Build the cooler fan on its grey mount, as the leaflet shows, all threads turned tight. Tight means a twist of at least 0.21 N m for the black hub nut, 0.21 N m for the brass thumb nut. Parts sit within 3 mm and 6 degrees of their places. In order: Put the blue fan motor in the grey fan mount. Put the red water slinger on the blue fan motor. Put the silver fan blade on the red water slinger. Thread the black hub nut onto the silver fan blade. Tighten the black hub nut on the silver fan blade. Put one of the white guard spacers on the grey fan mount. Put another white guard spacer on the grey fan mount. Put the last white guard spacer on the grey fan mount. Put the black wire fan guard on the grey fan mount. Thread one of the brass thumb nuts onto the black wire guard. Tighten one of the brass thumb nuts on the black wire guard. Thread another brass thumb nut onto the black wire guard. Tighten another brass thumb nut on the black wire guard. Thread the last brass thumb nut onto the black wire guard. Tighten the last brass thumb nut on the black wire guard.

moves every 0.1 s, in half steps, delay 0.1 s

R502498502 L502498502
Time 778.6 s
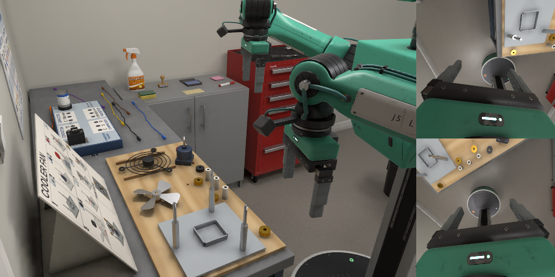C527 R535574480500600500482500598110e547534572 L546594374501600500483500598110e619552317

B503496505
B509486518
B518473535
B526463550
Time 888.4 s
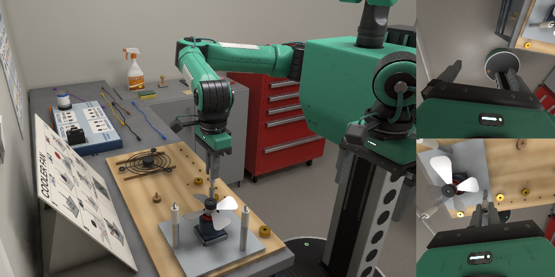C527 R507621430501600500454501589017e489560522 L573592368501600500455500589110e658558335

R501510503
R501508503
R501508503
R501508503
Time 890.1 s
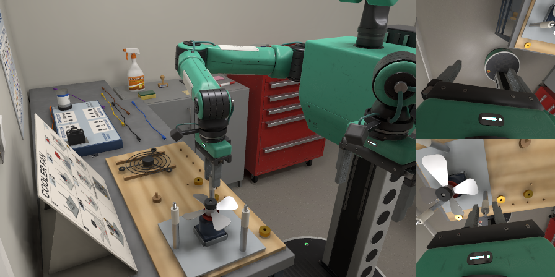C527 R507623430501600500454501589032e489562522 L573592368501600500455500589110e658558335

R488424519
R471432540500500500505e498464538
R449466566500500500500e493480566
R432500582499500502503
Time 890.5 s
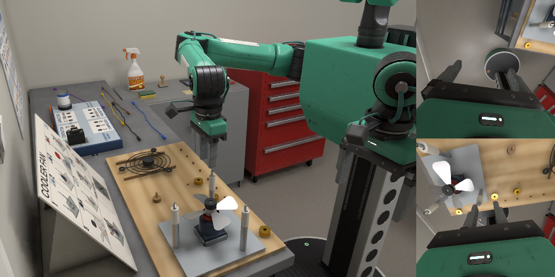C527 R501611437500600500454500589037e488555531 L574592368501600500455500589110e658558335

R428520587
R431532584500500500503
R434538581
R435542579500500500503
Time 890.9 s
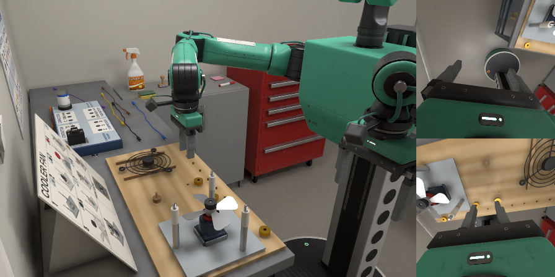C527 R485617455500600499454501589043e487560549 L573592368501600500455500589110e658558335

R434542581
R434542583500500500503
R434542583e509518562
R434544581502500501503
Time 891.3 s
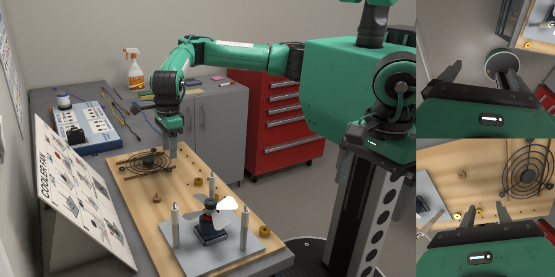C527 R469628473500600499454501589052e488565564 L573592368501600500455500589110e658558335

R434542581
R436540578500500500503
R439538575
R451532562
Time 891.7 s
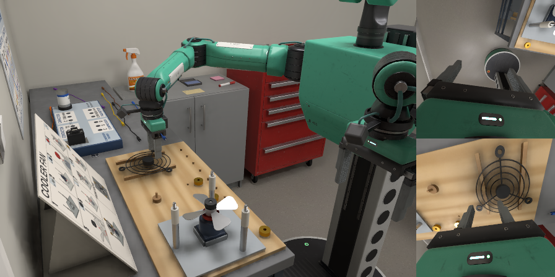C527 R457635487501600499454501589055e491569575 L573592368501600500455500589110e658558335

R464522546
R478512528
hold
hold
